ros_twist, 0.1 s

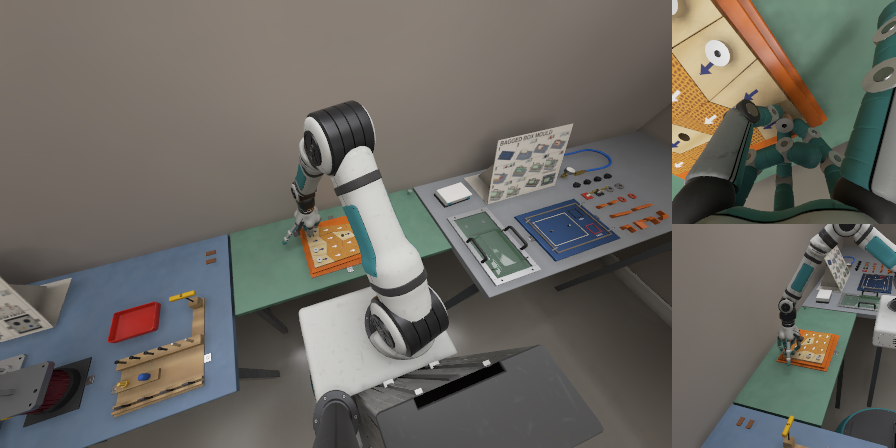R 537 120 44, -2 3 -100, 100 0 -2, 17, tips 0 -15 147, 112 -37 129, 9 14 147, -10 14 147, 20 7 93. Base. Camera 10 167 867, 53 -17 -83, -30 -95 0

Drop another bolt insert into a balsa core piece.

twist: {linear: {x: 0.000, y: 0.000, z: 0.000}, angular: {x: 0.00, y: 0.00, z: 0.00}}
gripper: {position: 0.002}
thumb: {thumb_x: 0.000, thumb_y: 0.000, thumb_z: 0.000}
index: {index_x: 0.000, index_y: 0.000, index_z: 0.000}
middle: {middle_x: 0.000, middle_y: 0.000, middle_z: 0.000}
ring: {ring_x: 0.000, ring_y: 0.000, ring_z: 0.000}
little: {little_x: 0.000, little_y: 0.000, little_z: 0.000}
cmd_vel: {linear: {x: 0.000, y: 0.000}, angular: {z: 0.00}}
